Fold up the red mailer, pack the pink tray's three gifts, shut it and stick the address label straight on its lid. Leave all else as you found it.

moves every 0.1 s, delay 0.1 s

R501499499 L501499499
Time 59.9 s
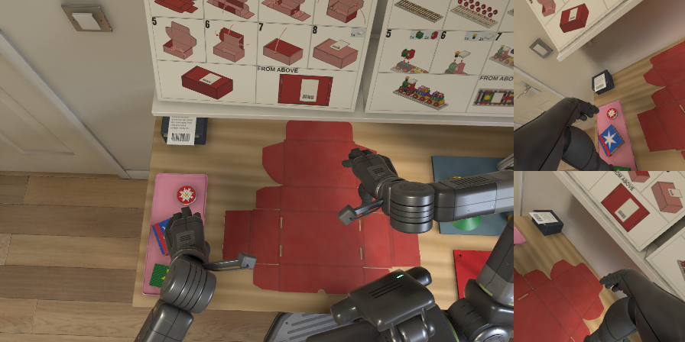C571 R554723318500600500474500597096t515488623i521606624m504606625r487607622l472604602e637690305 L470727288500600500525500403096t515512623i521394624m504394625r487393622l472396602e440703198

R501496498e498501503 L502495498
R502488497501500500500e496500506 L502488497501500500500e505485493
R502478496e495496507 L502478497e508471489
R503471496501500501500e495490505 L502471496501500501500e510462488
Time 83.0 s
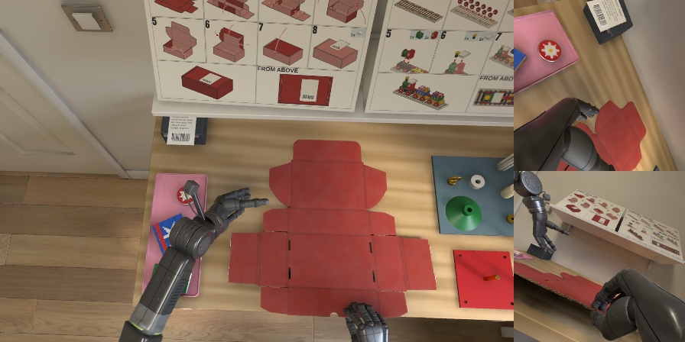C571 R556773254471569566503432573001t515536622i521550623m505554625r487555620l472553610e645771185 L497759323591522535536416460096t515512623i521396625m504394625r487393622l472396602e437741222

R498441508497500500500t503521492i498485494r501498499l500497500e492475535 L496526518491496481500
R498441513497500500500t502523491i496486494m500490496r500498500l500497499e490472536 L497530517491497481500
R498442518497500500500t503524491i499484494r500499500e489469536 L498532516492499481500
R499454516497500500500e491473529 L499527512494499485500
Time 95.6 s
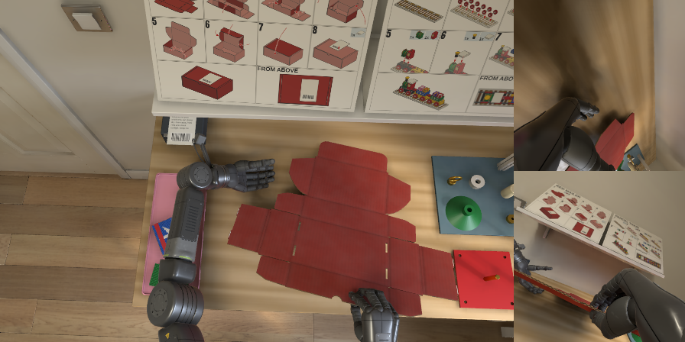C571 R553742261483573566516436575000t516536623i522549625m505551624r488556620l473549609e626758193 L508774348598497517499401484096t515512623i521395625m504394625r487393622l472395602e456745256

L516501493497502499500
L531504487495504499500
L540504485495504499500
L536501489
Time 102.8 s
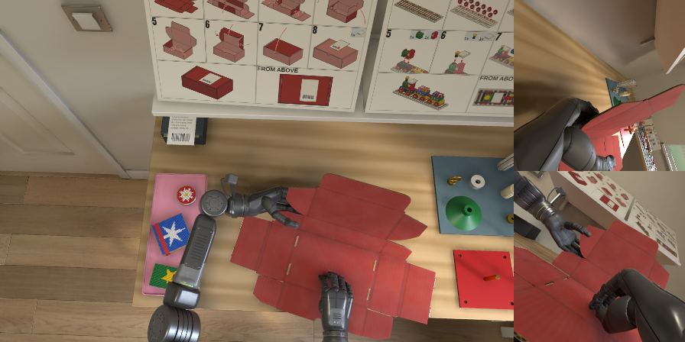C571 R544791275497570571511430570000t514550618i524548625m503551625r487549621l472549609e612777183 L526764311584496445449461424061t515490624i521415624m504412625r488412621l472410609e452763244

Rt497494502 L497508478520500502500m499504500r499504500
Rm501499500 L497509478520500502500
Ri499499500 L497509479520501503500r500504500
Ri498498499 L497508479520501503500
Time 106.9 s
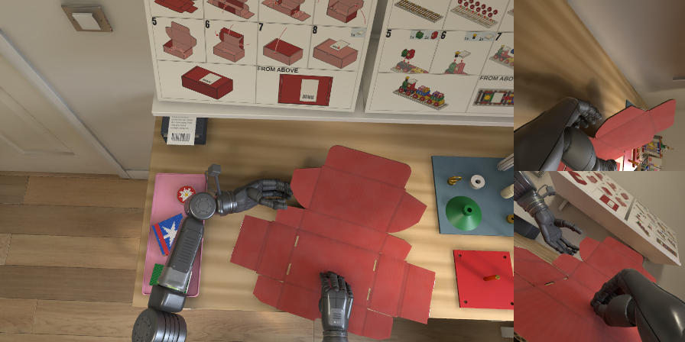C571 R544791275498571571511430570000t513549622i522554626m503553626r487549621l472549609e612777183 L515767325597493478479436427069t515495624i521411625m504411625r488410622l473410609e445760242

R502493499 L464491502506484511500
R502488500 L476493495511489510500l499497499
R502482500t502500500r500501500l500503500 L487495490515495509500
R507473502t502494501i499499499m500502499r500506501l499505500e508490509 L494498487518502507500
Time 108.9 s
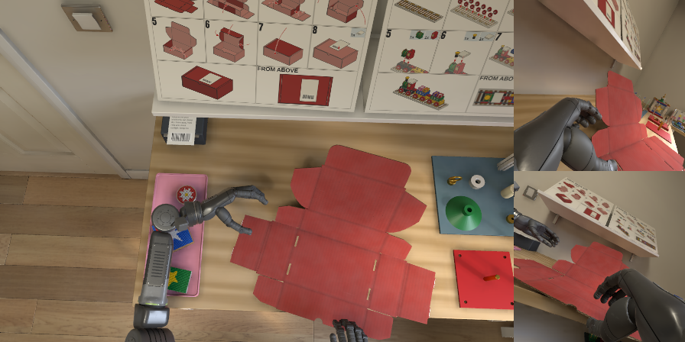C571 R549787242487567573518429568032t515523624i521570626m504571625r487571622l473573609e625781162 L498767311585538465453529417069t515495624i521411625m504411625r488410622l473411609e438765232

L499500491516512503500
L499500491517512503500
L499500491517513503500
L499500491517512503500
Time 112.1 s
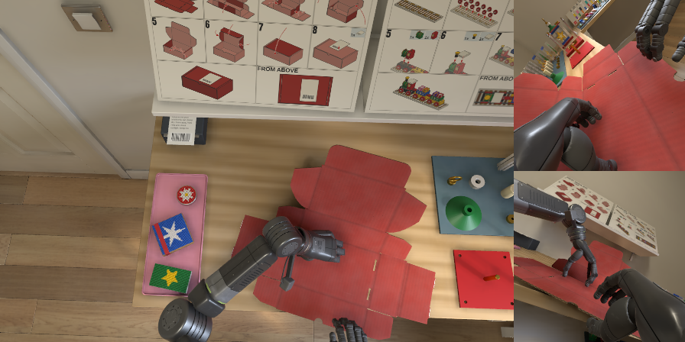C571 R549789244488567573519430568032t515523624i521570626m504571625r487571622l473573609e624781162 L540790290501600505400500509069t515496624i521412625m504411625r488410622l473411609e458763246

R503508512
R505501513e502497508 L499510499i500498500
R505498513e503496510
R503489509 Lt500498501i500497501
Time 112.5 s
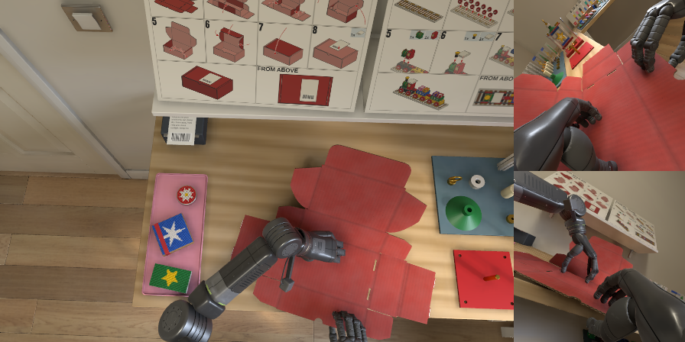C571 R550793248490567573521429568032t515523624i521570626m504571625r487571622l473573609e622782163 L540790290501600506400501509070t515497624i521412625m504411625r488410622l473411609e459763246

R502479506
R503470509 Li500496501
R505467516e503491519 Lt500498500
R507467523498501500500e502487525 Lt500498500
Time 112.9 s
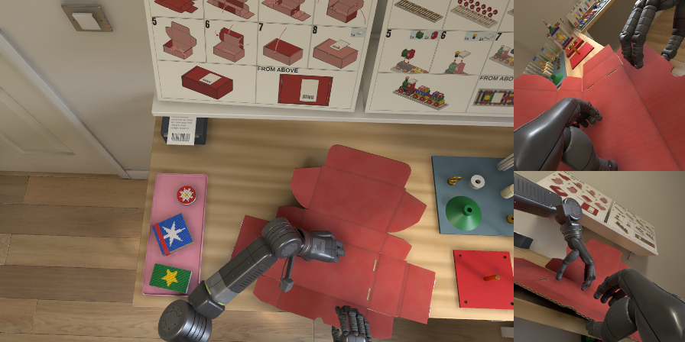C571 R551784252490567573521430568037t514518625i521570626m504571625r487571622l473573609e623780168 L540790290502600506400501509069t515496625i521412626m504411625r488410622l473411609e458763246

R508470528495502500500t501507499 Lt500498500i500499500m500501500
R510478533492503499500t501509499 Lt500493500i501503499m500502500
R510486536490503499500t502512499 Lt500492500
R511494537490503499500t502512499e496485527 Lt500493500i501503500
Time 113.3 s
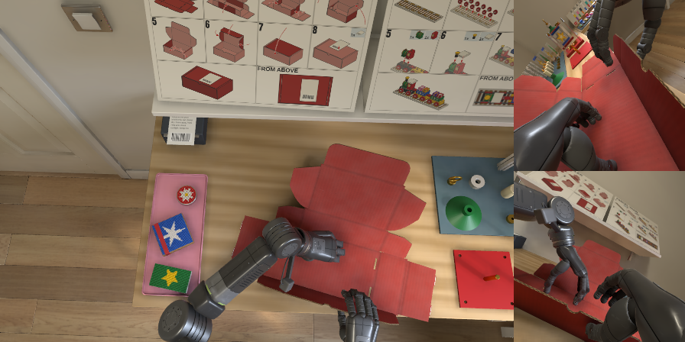C571 R554776261492573568522435572038t514517625i521570626m504571625r487571622l473573609e622776176 L540790290501600506400501508068t515496624i520412625m504412625r488410622l473411609e458763246

R511500535491503500500t502512499e497485524 Lt500494500i501502500
R509505530492502500500t502511498 Lt500496500m500499500
R507507522494502500500t502511498 Lt500497500i501501500
R502501502500500500500
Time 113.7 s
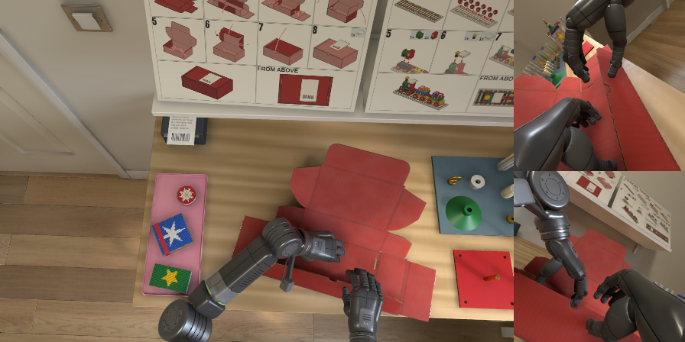C571 R557776272494581559524444579033t515523624i521570626m504571625r487571622l473573609e621771185 L540790290501600506400501508068t515495624i520411625m504412625r488410622l473410609e459763246

R496495482506499500500t501508499 Lt500498501
R492495467510498500500t500505499
R491500464511497500500t500502500e506514476 Li500500501
R491509464511497500500t499500500e507514472 Lt500498500
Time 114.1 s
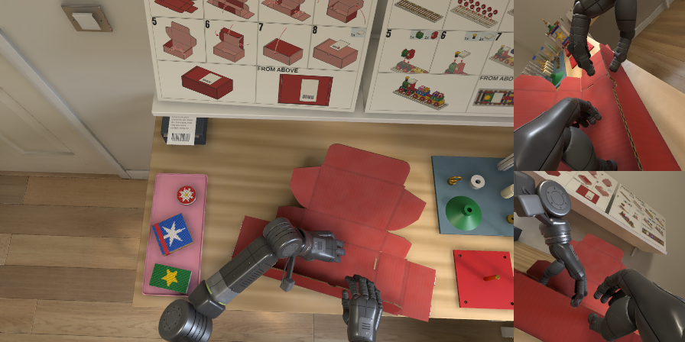C571 R555775266493576565523438575025t516530623i521570626m504571625r487571622l473573609e621773182 L540790290501600506400500508069t515496624i520412625m504412625r488410622l473410609e459763246

R493512466510497501500t499496501i500502500m500501500r500501500l500502500e507512471
R502499466507498501500t499488501i500507500m500506500r500507500l500507500e512506474 Lt500499500
R516482467t499482501i500512500m500512500r500512500l500512500e521497479
R533474473498500501500t500479500i500516499m500516500r500515500l500516499e533486480 Lm500499500
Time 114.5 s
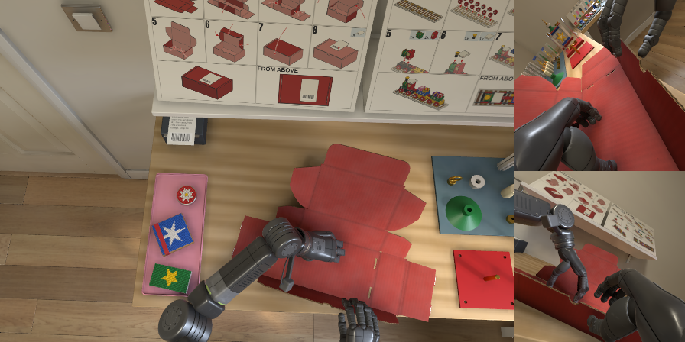C571 R554775253491568573521430568036t515524624i521574626m504574625r487575622l473577610e624777172 L540790290501600506400501509069t515496624i520412625m504412625r488410622l473410609e458763246

R545479483493499503500t500484500i500513499m500513500r500512500l500512499e542476479
R550486494488499505500e545467481
R548490501485499506500r500503500e543462485
R543493507483499507500e536461491 Li501499500
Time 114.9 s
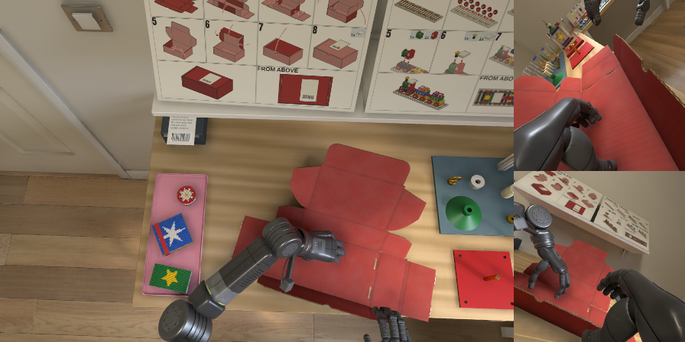C571 R570768246487574565523438575069t515505624i522589625m504589625r487589622l473591608e639769164 L540790290502600506400501509069t515496624i520412625m504411625r488410622l473410609e458763246

R538495511482499508500e530462494
R535496516482499508500e524464498
R534496519482499508500e520465501
R533498522482499508500
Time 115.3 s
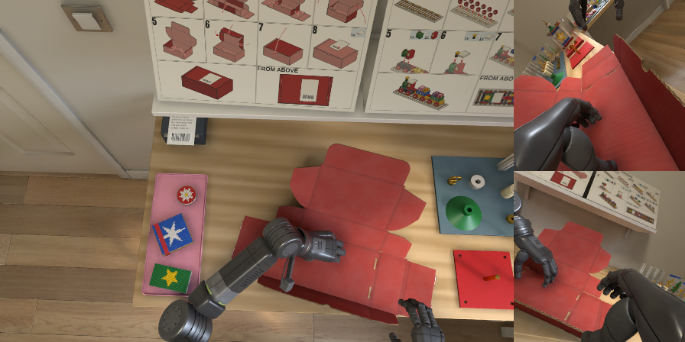C571 R586767251477587544528462588070t515504624i522589625m504589625r487589622l473591609e653751161 L540790290501600506400501508069t515496624i520412625m504411625r488410622l473410609e458763246

R530499522483499507500
R520498516489499505500
R508499507
hold
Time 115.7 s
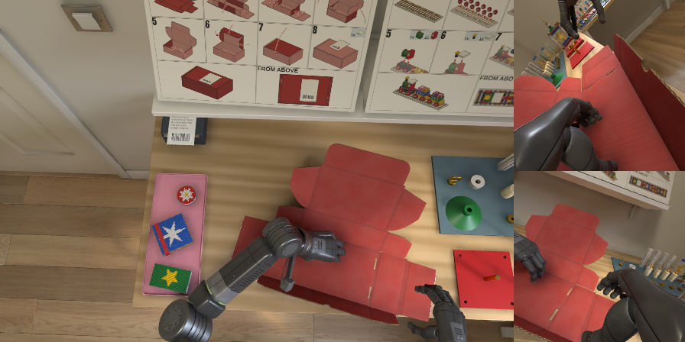C571 R594766256470590530528479593070t515504624i522589625m504589625r487589622l473591609e656744163 L540790290501600506400501508069t515496624i520412625m504411625r488410622l473410609e458763246

hold
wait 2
R499500501499500500500
R498500502
hold
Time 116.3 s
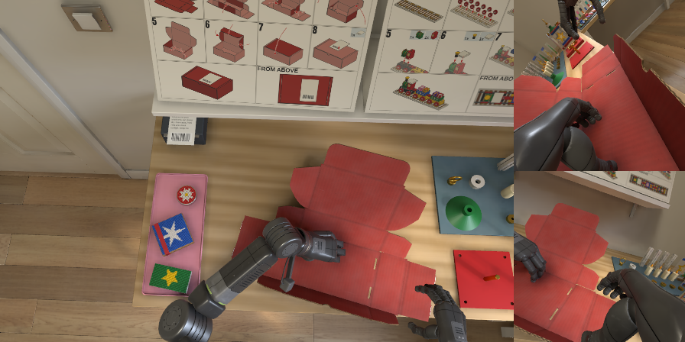C571 R594767256470591529529479594070t515504624i522589625m504589625r487589622l473591609e655744163 L540790290501600506400501508069t515496624i520412625m504411625r488410622l473410609e458763246

hold
hold
R509510516498500501500
R519520533495500503500
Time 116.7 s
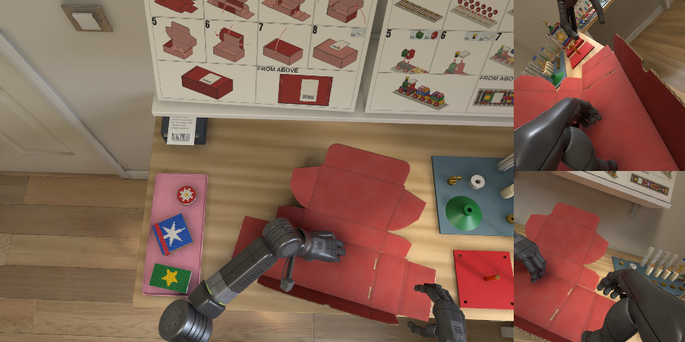C571 R594767257470591529529479594070t515504624i522589625m504589625r487589622l473591609e655745163 L540790290501600506400501508069t515496624i520412625m504411625r488410622l473410609e458763246

R525528544493499504500
R524528546493499504500e490499523
R522528545494499504500e488499526
R521528545494500504500
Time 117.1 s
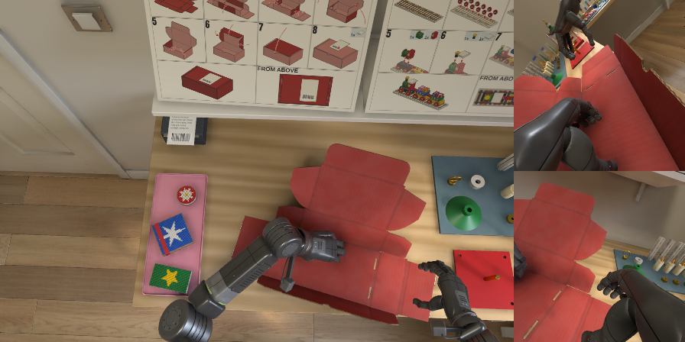C571 R603778275464591520528490596070t515504624i522589625m504589625r487589622l473591609e651745172 L540790290501600506400501508069t515496624i520412625m504411625r488410622l473410609e458763246

R519530545493500504500
R515528544493500504500
R499518532
R483507517
